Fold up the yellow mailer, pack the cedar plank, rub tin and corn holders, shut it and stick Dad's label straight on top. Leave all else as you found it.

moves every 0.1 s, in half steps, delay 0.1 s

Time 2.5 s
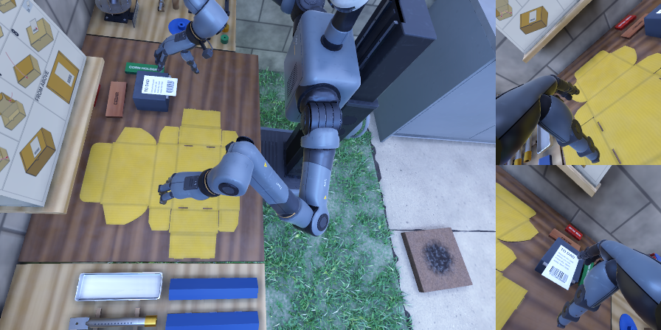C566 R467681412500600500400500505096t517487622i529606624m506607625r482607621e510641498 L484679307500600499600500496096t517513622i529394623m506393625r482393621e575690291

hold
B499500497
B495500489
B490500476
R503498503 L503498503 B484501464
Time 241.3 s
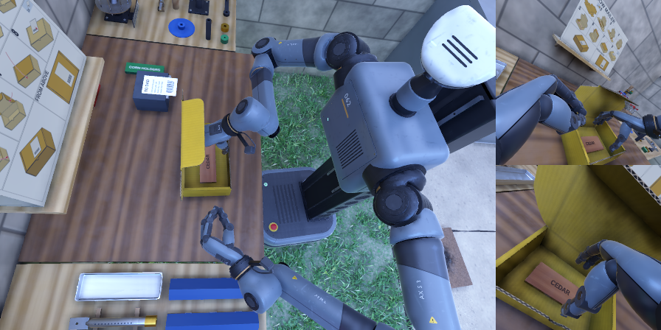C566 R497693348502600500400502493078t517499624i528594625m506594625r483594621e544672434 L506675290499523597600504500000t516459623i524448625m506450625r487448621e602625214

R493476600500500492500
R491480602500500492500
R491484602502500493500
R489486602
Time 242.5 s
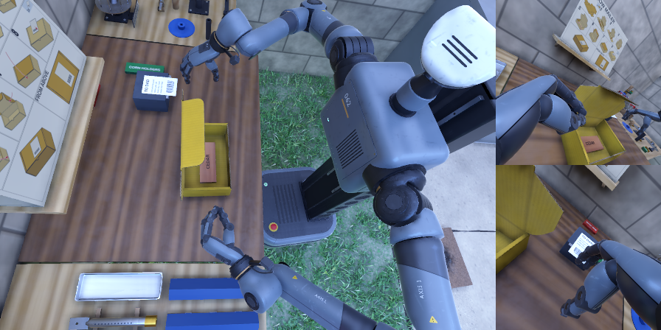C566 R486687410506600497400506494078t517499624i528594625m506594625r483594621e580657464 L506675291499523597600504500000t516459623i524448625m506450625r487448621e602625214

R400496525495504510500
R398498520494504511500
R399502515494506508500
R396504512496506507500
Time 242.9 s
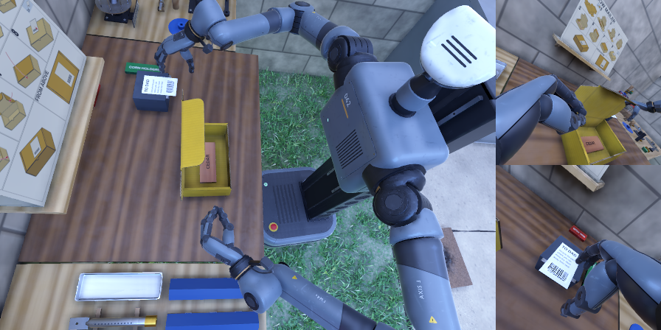C566 R461686417500600493400500498078t517499624i528594625m506594625r483594621e566659459 L506675291499523597600504500000t516459623i524448625m506450625r487448621e602625214

R396506510494504505500 Li500502499
R395506508494504505500
R396506510496504504500 Lt500498499
R404506508497504506500
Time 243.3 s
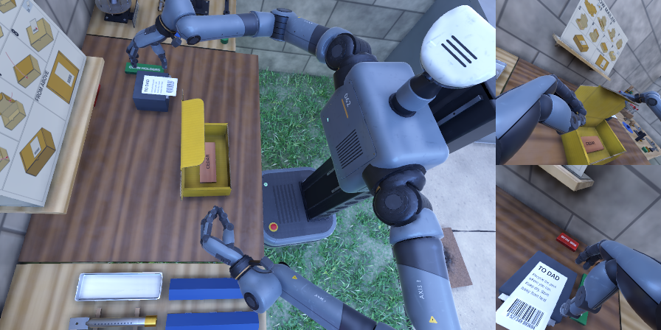C566 R438688420497599489400497501078t517499624i528594625m506594625r483594621e549660449 L506675291499523597600504500000t516459623i524448624m506450625r487448621e602625214

R441504501
R480500497 Li500502500
hold
hold
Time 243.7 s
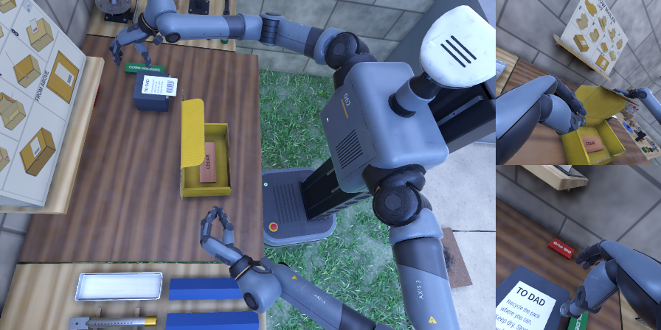C566 R431688420495599488400496502078t517499624i528594625m506594625r483594621e544659445 L506675290499523597600504500000t516459623i524448625m506450625r487448621e602625214

R500500500500500500500 Li500503499 B501500500
Lt501497500 B510500500
B525500500
B538500500
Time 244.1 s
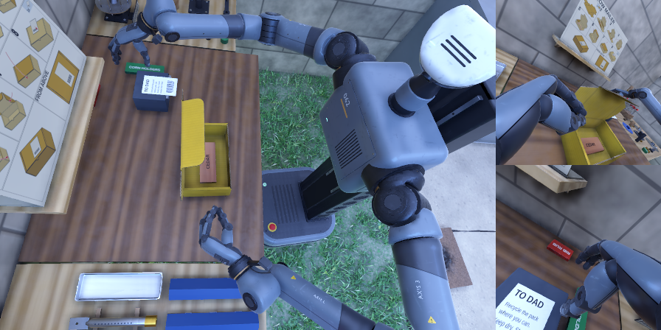C566 R427687420495599488400495502078t517499624i528594625m506594625r483594621e539659444 L502675290499523597600505500000t516460623i524449625m506450625r487448621e597625213

B542500501
B537500501
B524500501
Lt501497499
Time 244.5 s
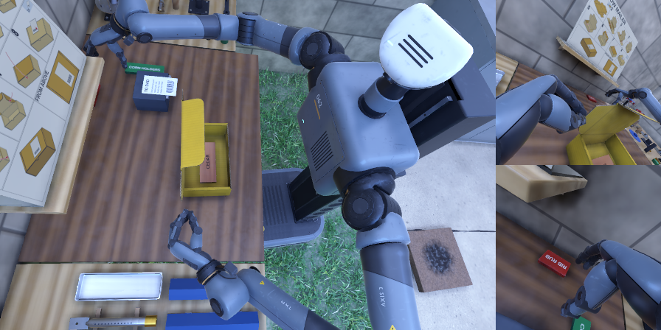C566 R409690417496599488400496502078t517499624i528594625m506594625r483594621e523659442 L484676287499523597600504500000t516459623i524448625m506450625r487448621e582625211

hold
hold
hold
Lt500497499i500502499
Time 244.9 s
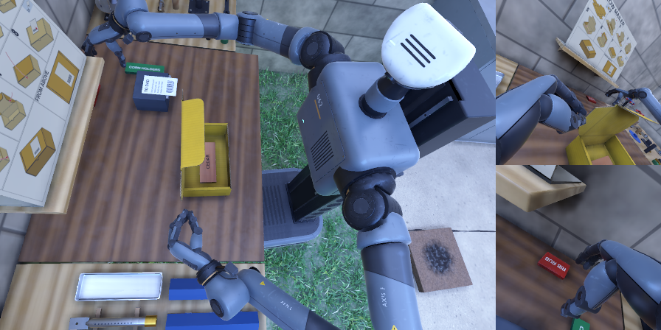C566 R410688417495599488400495502078t517499624i528594625m506594625r483594621e523659442 L486675288499523597600504500000t517459623i524448625m506450625r487448621e582625211

hold
hold
R484526504
R464558509
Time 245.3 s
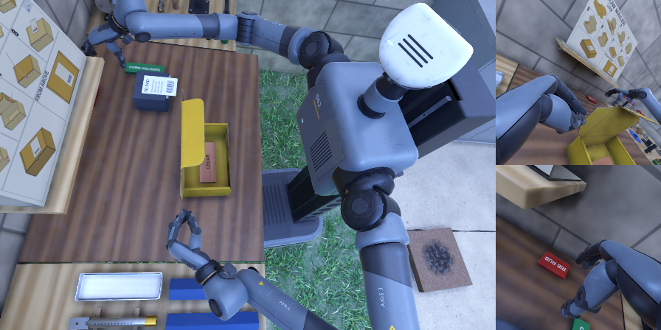C566 R410689417495599488400495502078t517499624i528594625m506594625r483594621e523659442 L486675288499523597600504500000t516459623i524448625m506450625r487448621e582625211

R456574509503500500500
R456568506
R461552493
R462534478
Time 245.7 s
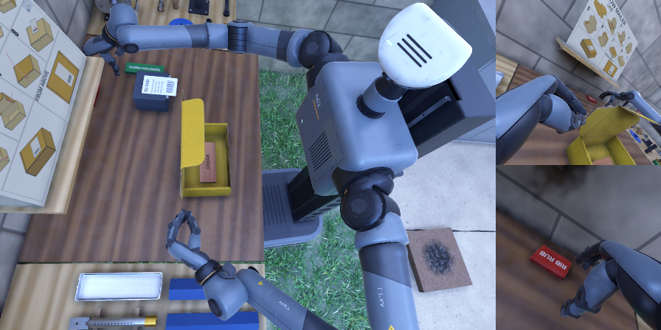C566 R401704419496599489400496501078t516499624i528594625m506594625r483594621e517661434 L485675288499523597600504500000t516459623i524448625m506450625r487448621e582625211

R464522465
R467514459
R469508458
R471506461
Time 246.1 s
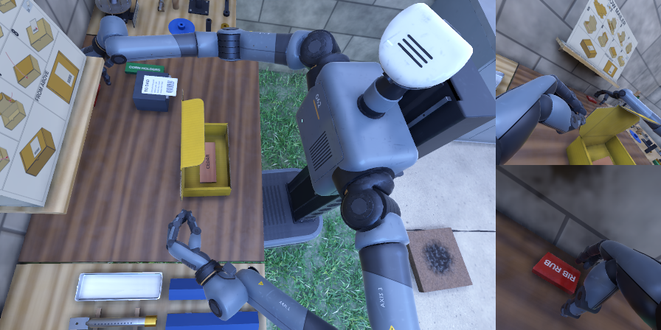C566 R393708411496599489400496501078t516499624i528594625m506594625r483594621e510660423 L485675288499523597600504500000t516459623i524448625m506450625r487448621e582625211

R481502477 Lt501497499i500503499
hold
hold
R500500500
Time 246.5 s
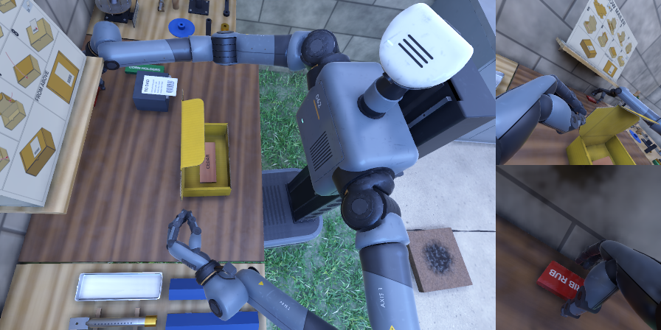C566 R390709407495599489400495501078t516499624i528594625m506594625r483594621e506658416 L485675288499523597600504500000t516459623i524448625m506450625r487448621e582625211

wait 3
R500500497
Lt500498499
hold
hold
R497510494500502500500t500502500i500498500m500498500r500498500
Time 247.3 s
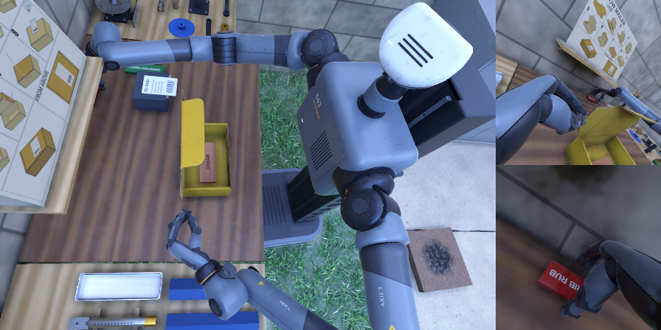C566 R390709407495599489400495502078t516499624i528594625m506594625r483594621e506658416 L485675288499523597600504500000t516460623i524448625m506450625r487448621e582625211

R497522491500504500500t500507500i499492500m500492500r501492500
R498530489t500511500i499489500m500488500r501489500
R496528493t500510500i499489500m500488500r501489500 L499502496
R497516497t500510500i499490500m500494500r501490500 Lt501497499
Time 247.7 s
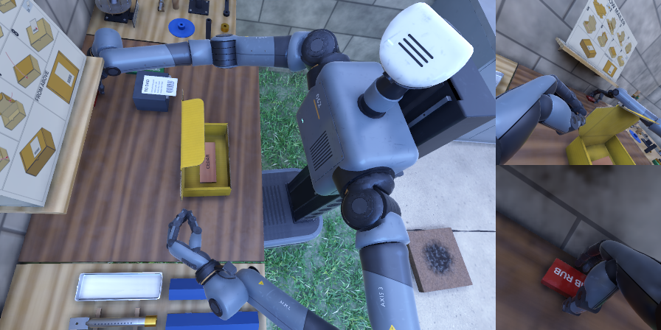C566 R390714406495599489400495503061t517507624i527585625m506585625r484586621e506659414 L485675288499523597600504500000t516460623i524448625m506450625r487448621e582625211

R501504501t500508500i500495500m500495500r500495500 L501498501
R503500506t500499500i500500499m500499500r501494500
R501500504t501512499i500494499m500496499r500498499
Rt502526496i499486498m500493498r500497499
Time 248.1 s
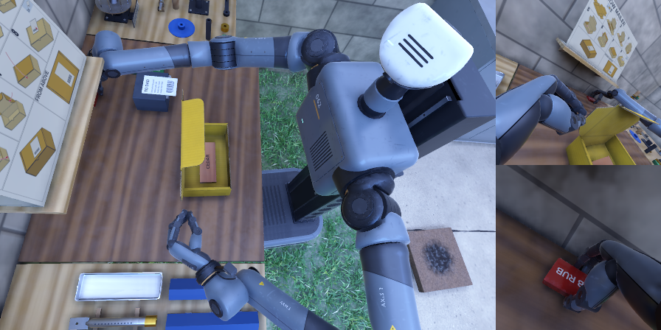C566 R389715406495599489400495503053t517510624i527580624m506580625r485579621e505659413 L486675287499523597600504500000t516459623i524448625m506450625r487448621e582625211

Rt503536492i499481497m500490497r500496499
Rt502534493
R501496501t502533492i498480497m500488498
R505478506t502530493i499482497m500489498
R512462516t502527495i499484498m500490499r500496500
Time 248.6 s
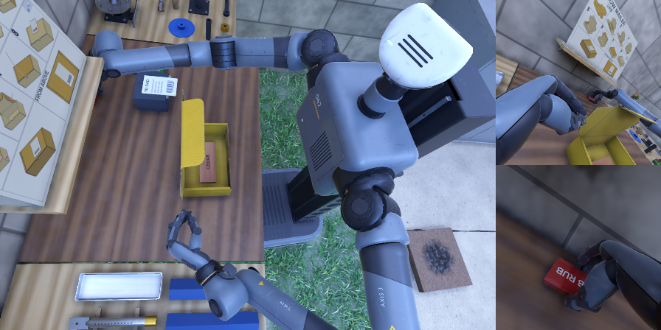C566 R390715406495599490400495503050t516512624i526579624m506579624r485579621e505660413 L485675288499523597600504500000t516459623i524448625m506450625r487448621e582625211

R530464541t502524496i499486498m500491498r500497500 L501500501
R549476561t502521497i499488498m500492498
R562474557t502518498i499490499m500493499r500498500
R564460539t501515498i499492499m500494499e558504580
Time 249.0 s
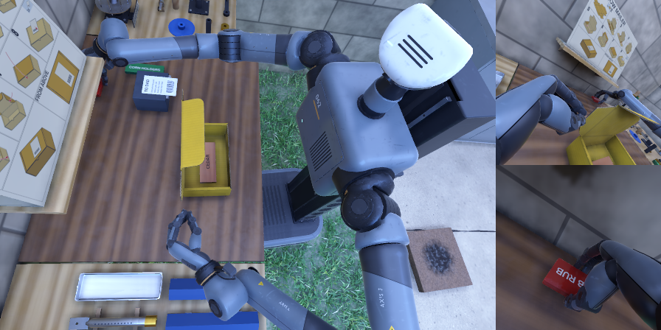C566 R398707416495599490400495504050t516512624i526579625m506579625r485579621e516663430 L485675288499523597600504500000t516459623i524448625m506450625r487448621e582625211

R565444513t501514498m500495499
R562432493t501515498
R560428479t501519498i499491499m500494499 L500500497
R554434476500498497500t502521498i499489499m500493499
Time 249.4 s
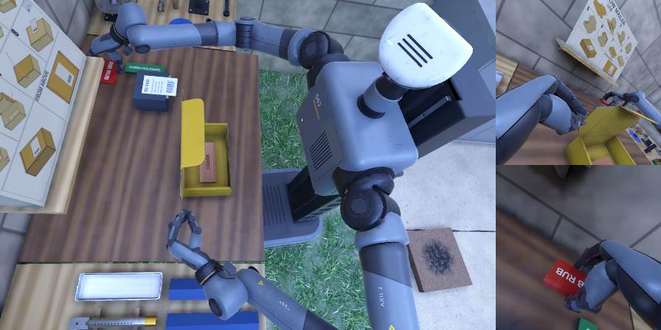C566 R410697418494599490400494504051t516511623i526579625m506579625r485579621e524662441 L485675288499523597600504500000t516459623i524448625m506450625r487448621e582625211

R533460485t502523497r500497500
R511486495t502522497
R500498500499500499500t501521497 L499500501
Rt501520497
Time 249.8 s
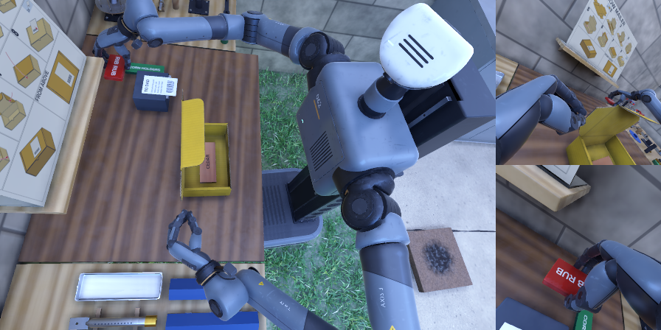C566 R417688414495599490400495503051t517511624i526579625m506579625r485579621e528661445 L485675287499523597600504500000t516459623i524448625m506450625r487448621e582625211

hold
Rt501519498i499490499
B496500500
B483500500
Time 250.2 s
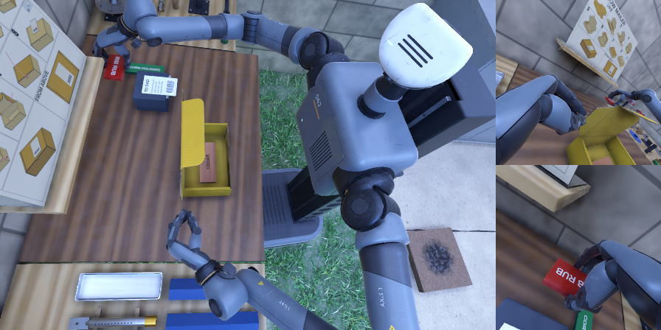C566 R417687415495599490400496503051t516511624i526579625m506579625r485579621e529661445 L485675288499523597600504500000t516459623i524448625m506450625r487448621e582625211

B468500500
B459500500
B459500499
B468500499
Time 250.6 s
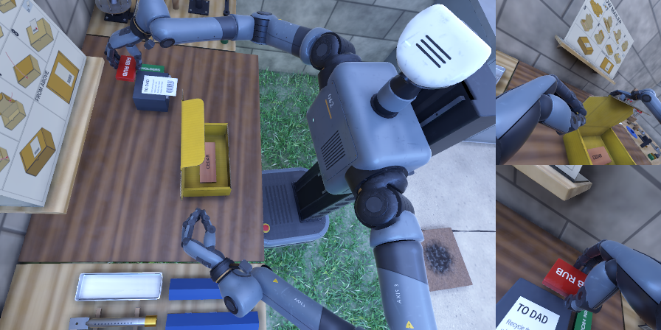C566 R432687417495599490400495503051t516511624i526578625m506578625r485579621e544661447 L500675290499523597600504500000t516459623i524448625m506450625r487448621e598625214

B484500500
hold
hold
hold
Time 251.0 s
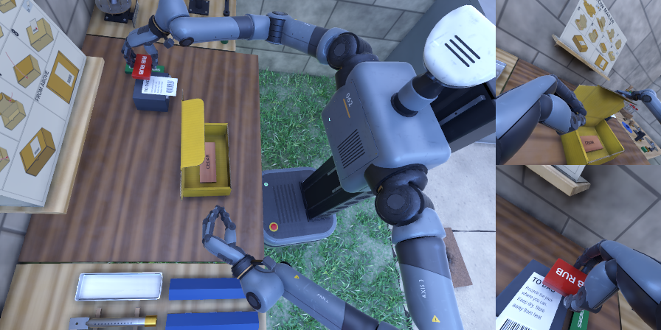C566 R437688418495599490400496503051t516511624i526578625m506578625r485579621e548661448 L506675291499523597600504500000t516459623i524448625m506450625r487448621e602625214

Li500502499
hold
hold
hold
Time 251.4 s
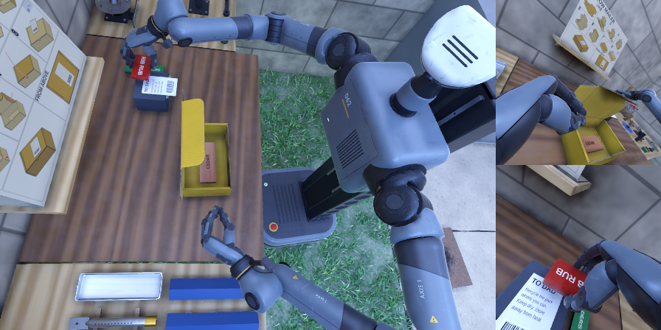C566 R438687417495599490400495503051t516511624i526578625m506578625r485579621e548661448 L506675291499523597600504500000t516459623i524448624m506450625r487448621e602625214

R545498499500496497500
R591494497500490494500
R609494496500488494500
R608494495500490494500
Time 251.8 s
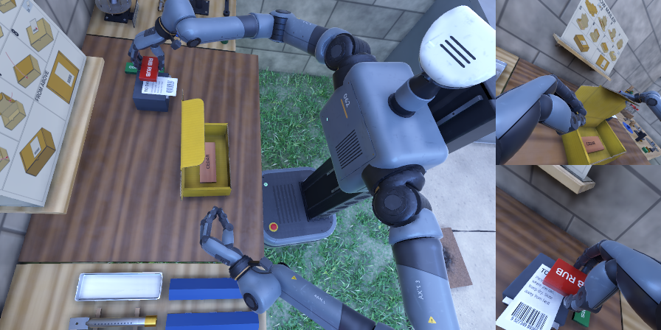C566 R450687417498599490400498498051t516511624i526578625m506578625r485579621e560660456 L506675290499523597600504500000t516459623i524448624m506450625r487448621e602625214

R605498489500492492500t502518498m500494499
R604500485502494490500
R604502479502496490500
R603504475500498492500
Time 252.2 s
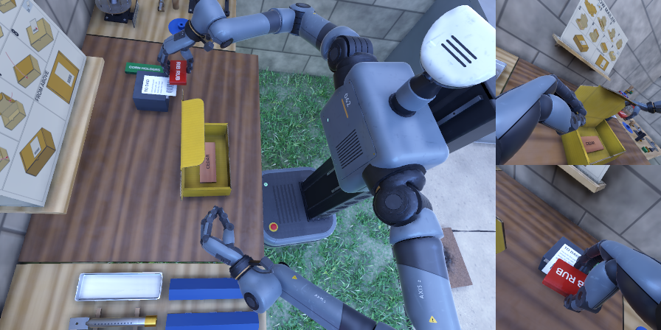C566 R473686414503600491400502493051t517511624i526578625m506578625r485578621e576659463 L506675290499523597600504500000t516459623i524448624m506450625r487448621e602625214

R592504457500500492500
R575504437500500492500
R548504417
R526504402
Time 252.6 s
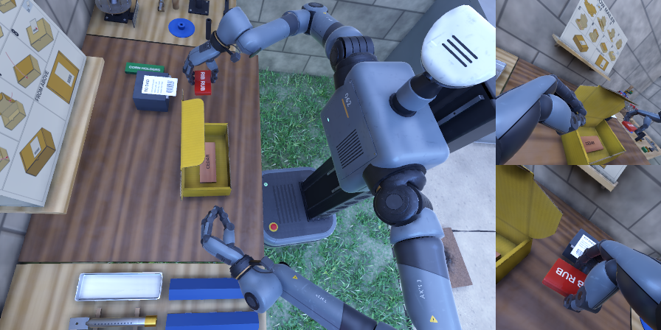C566 R491687403508599491400507493051t517511624i526578625m506578625r485578621e581659463 L506675291499523597600504500000t516459623i524448624m506450625r487448621e602625214

R514502396
R513502394
R513504394
R512506396497498503500t500519498r500498499
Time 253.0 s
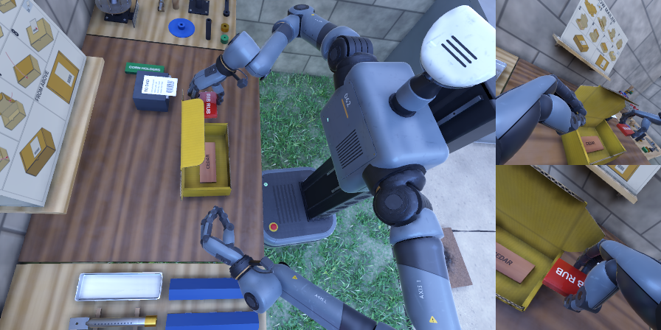C566 R494688380508599491401507493051t517511624i526578625m506578625r485578621e564662457 L506675291499523597600504500000t516459623i524448624m506450625r487448621e602625214

R512510396497498506500
R510514397498500507500
R507520400500500508500
R507528408497500508500
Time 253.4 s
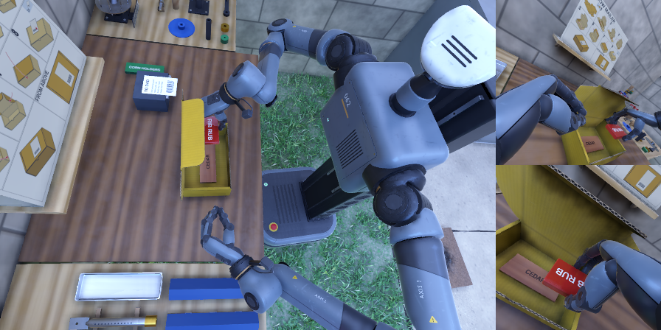C566 R496690360504599490400504493051t516511624i526578625m506578625r485579621e553669447 L506675291499523597600504500000t516459623i524448624m506450625r487448621e602625214

R502546435497500508500
R497562465498500507500
R495564489498500504500
R494558500e517510506
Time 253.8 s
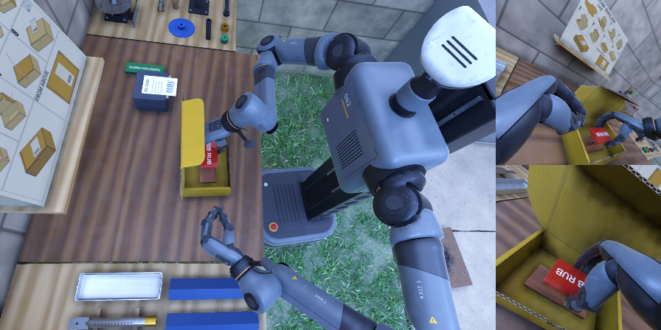C566 R496702345498599490400497493051t516511624i526578625m506578625r485579621e549677436 L506675290499523597600504500000t516459623i524448624m506450625r487448621e602625214

R496548501499500501500t502518498i500491498r499499500e514506509
R499534501
R500518500
Rt502520498i500491499r499498500
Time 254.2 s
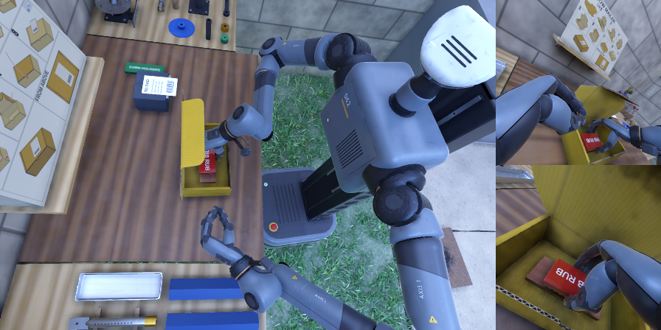C566 R495711345497599489400496493051t516511624i526578624m506578625r485579621e551678437 L506675290499523597600504500000t516459623i524448624m506450625r487448621e602625214

R500504503500500500500
Rt502522497i500490499m500493498r499498500
Rt501516498i500492499m500495499r500499500
R500504500t500505500i500497500m500498500
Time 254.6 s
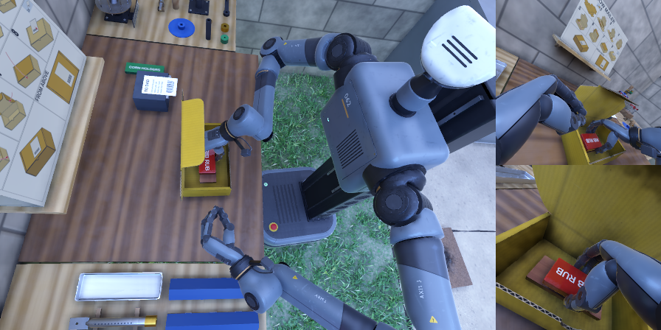C566 R495711345496599489400495493052t516510624i526579624m506579625r485579621e552678437 L506675290499523597600504500000t516459623i524448624m506450625r487448621e602625214

Rt500499500i500501500m500501500r500501500
Rt500499500r500502500
Rt500498500i500502500m500502500r500503500
Rt500498500i500502500m500503500r500503500 Li500503499
Rt500495500i501506500m500507500r499506500
Rt500493500i501510500m500510500r499509500
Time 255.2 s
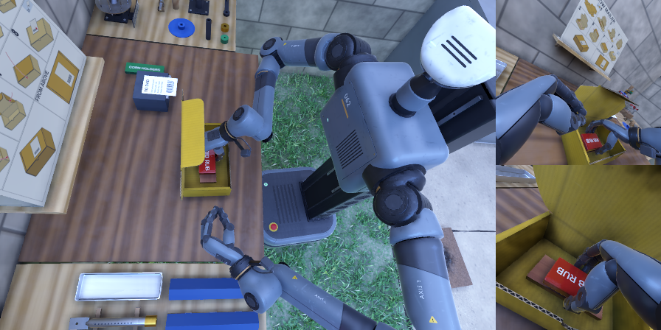C566 R495712345497599489400496493057t516508624i527581624m506581625r484582621e552678437 L506675290499523597600504500000t516459623i524448624m506450625r487448621e602625214

Rt500495500i501508500
hold
Rt501500500
R500498500
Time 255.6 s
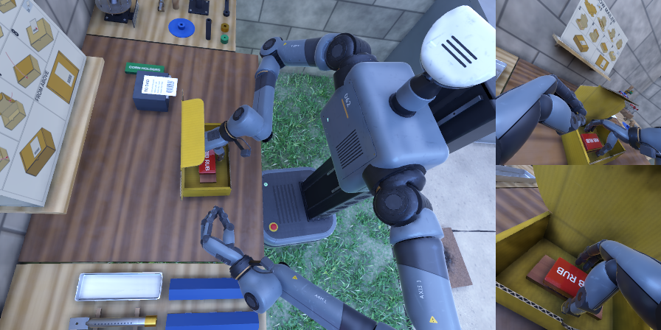C566 R495711345497599489400496493071t517503624i527590625m506590625r484590621e552678437 L506675290499523597600504500000t516459623i524448624m506450625r487448621e602625214

hold
R500498500
R500492500
R501464501
R505436506500500497500
R508422520502500493500
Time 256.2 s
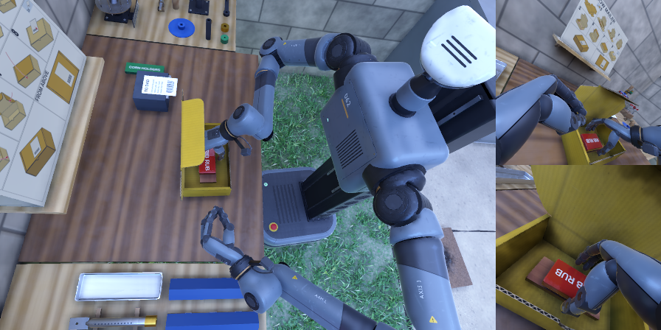C566 R496706345497599489400496493071t517503624i527590625m506591625r484590621e550676437 L506675290499523597600504500000t516459623i524448624m506450625r487448621e602625214

R506422541503500492500
R499442569502500490500e515460551
R494466593500500492500e542456571
R493478603500500492500e556456574 Li500502499
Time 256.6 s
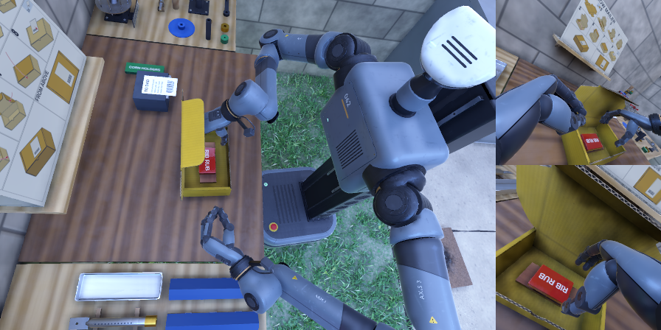C566 R496692356503599490400503493071t517503624i528590625m506591625r484590621e553668447 L506675290499523597600504500000t516459623i524448624m506450625r487448621e602625214

R491484604502500493500
R490486603502502496500
R490490603502504496500 Li500502500
R488494604501506499500
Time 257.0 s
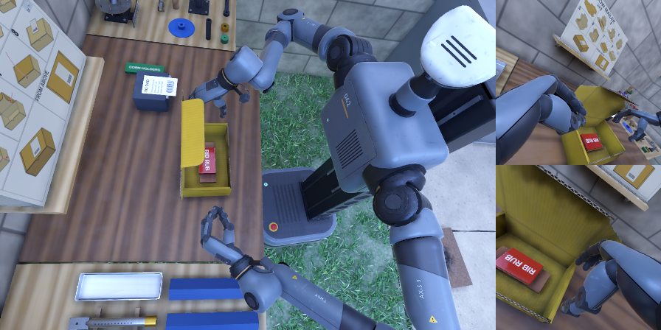C566 R495688380508599490400507494071t517503624i528590625m506591625r484590621e569659460 L506675290499523597600504500000t516459623i524448624m506450625r487448621e602625214

R488496604501508501500
R488498604501510501500
R484498603503510500500
R476498597501518501500
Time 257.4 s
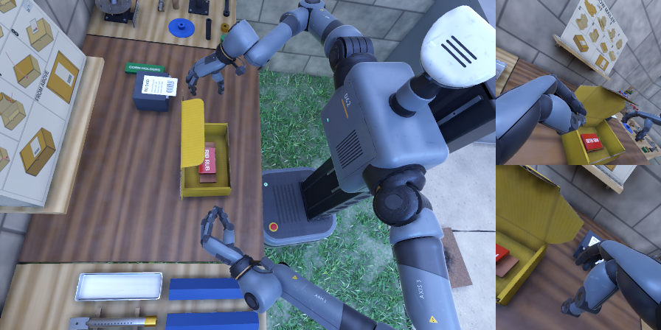C566 R492687403507599490400507500071t517503624i528590625m506591625r484590621e584656465 L506675290499523597600504500000t516459623i524448625m506450625r487448621e602625214

R468498588503526503500
R464500573504532504500 Lt501497500i500503499
R460500557503536506500
R460502548503538506500
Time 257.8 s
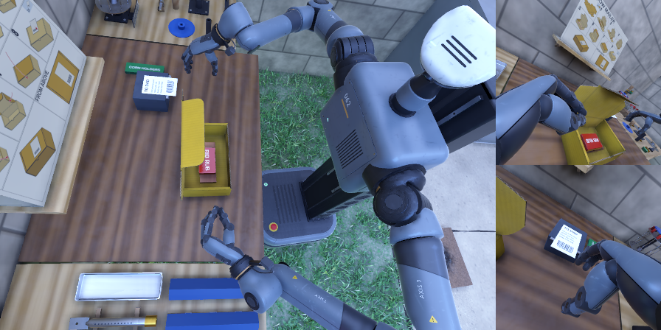C566 R485687421503599490402505520071t517503624i528590625m506591625r484590621e585657465 L506675291499523597600504500000t516460623i524448625m506450625r487448621e602625214

R459500547503538506500
R459500547501538504500
R459502544501536504500
R458504540503536506500 Li500502499
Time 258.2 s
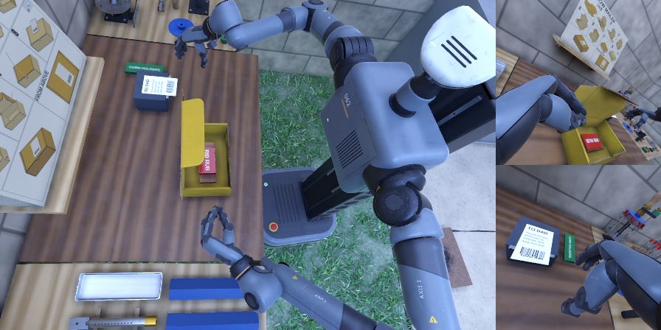C566 R476687431497600491412501547071t517503624i528590625m506591625r484590621e579657464 L506675291499523597600504500000t517459623i524448625m506450625r487448621e602625214

R455506534503536506500 Lt500498499
R453508525503536503500
R450510517501538501500 Lt500497499
R447514511500538503500
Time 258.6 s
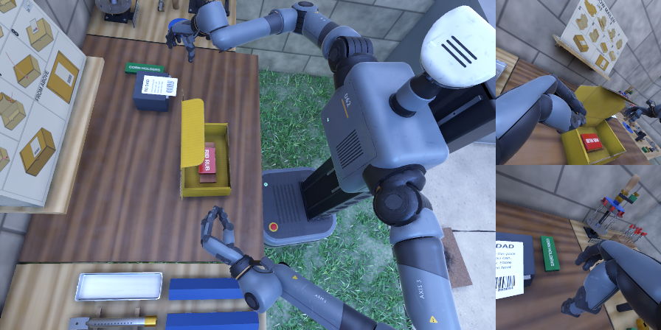C566 R466689439492600495429498570071t517503624i528590625m506591625r484590621e568659460 L506675291499523597600504500000t516459623i524448625m506450625r487448621e602625214

R447516508500536503500
R446514507501536501500 Lt501497499i500503499
R446514507501536501500
R446514507501536501500
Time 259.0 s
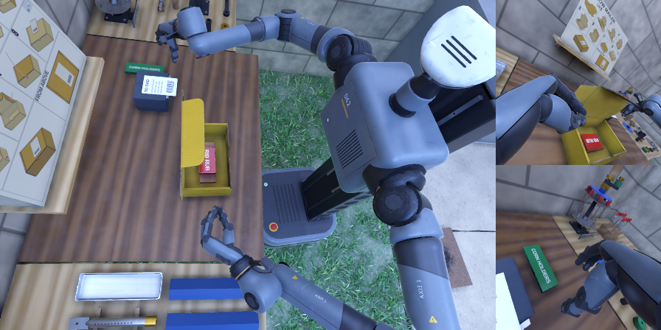C566 R454692441489599498451497587071t517503624i528590625m506591625r484590621e553663450 L506675291499523597600504500000t516459623i524448625m506450625r487448621e602625214

R446516507501536501500
R445520503500536503500
R446524498500536503500
R451534491501532501500
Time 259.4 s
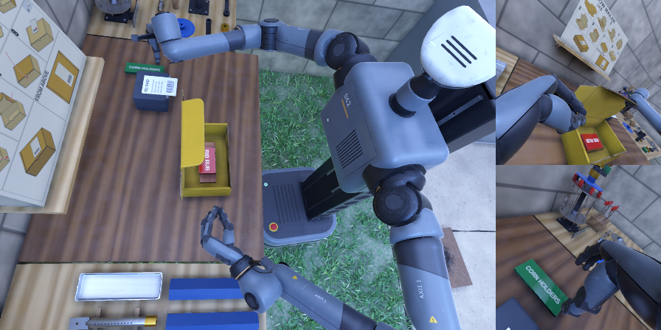C566 R442696442488599501478496597071t517503624i528590625m506591625r484590621e538663437 L506675291499523597600504500000t516459623i524448625m506450625r487448621e602625214

R454546483501528501500
R460552478501522501500
R470550476501516501500
R483532485500508503500
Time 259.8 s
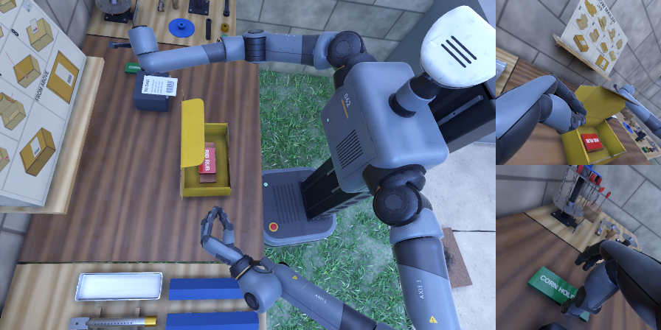C566 R432706439489599505497495600071t517503624i528590625m506591625r484590621e528661420 L506675290499523597600504501000t516459623i524448625m506450625r487448621e602625214

hold
R501500501500500500500 Li500502499
hold
Lt500498499
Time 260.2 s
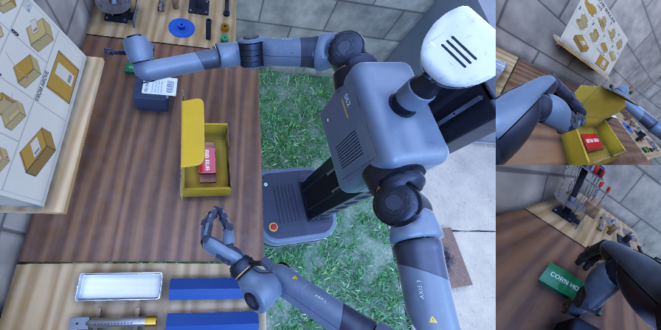C566 R431708438488599505500495600071t517503624i528590625m506591625r484590621e527661419 L506675291499523597600504500000t516459623i524448625m506450625r487448621e602625214

hold
hold
hold
R501502501 Lt501497499
Li500503499
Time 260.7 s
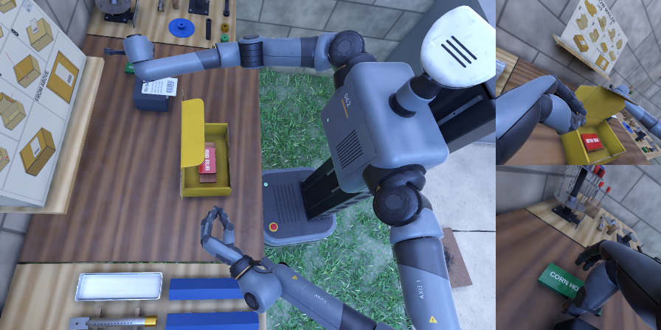C566 R431708438488599505500495600071t517503624i528590625m506591625r484590621e527661419 L506675291499523597600504500000t516459623i524448624m506450625r487448621e602625214

R500500500
hold
hold
R503512503499502501500t500506500i499494500m500495500r501494500
R503524506t500511500i499488500m500489500r501489500
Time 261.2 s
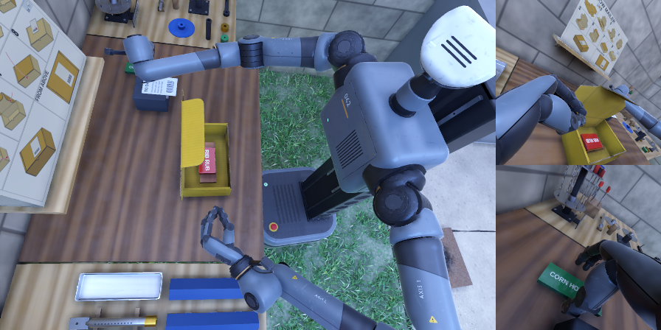C566 R431709438488599505500495600071t517503624i527590625m506591625r484590621e527661419 L506675290499523597600504500000t516459623i524448624m506450625r487448621e602625214

R503530506t500512500i499487500m500488500r501488500
R501528504t500511500i499488500m500488500r501488500
R501518501t500510500i500495500m500494500r500495500
R500506500501500501500t500497500i500495500m500494500r500495500
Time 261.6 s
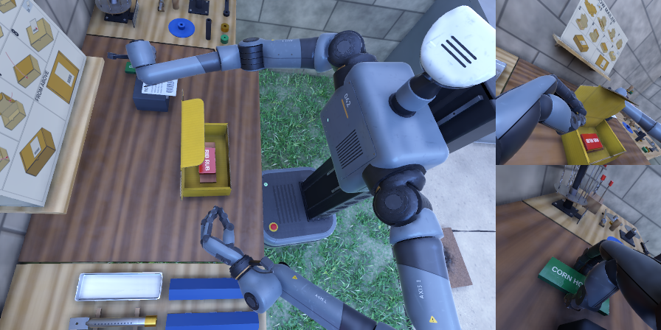C566 R431714438488599505500495600044t517515624i526575625m506576625r485575621e528663418 L506675290499523597600504500000t516459623i524448624m506450625r487448621e602625214

Rt500503499m500499499r500495500
Rt501516497i499489498m500495498
Rt502530493i499484496m500493498
Rt503534491i499483495m500492498r500495499
